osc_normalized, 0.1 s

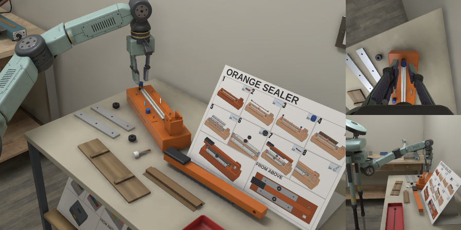R 825 -3 950, 0 -1 -100, 92 -39 0, 24. Base. Camera -86 -970 1630, 63 56 -53, 68 -73 3

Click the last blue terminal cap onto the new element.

[-0.059, -0.087, 0.031, 0.000, 0.000, 0.000, 0.60, 0.000, 0.000, 0.000]
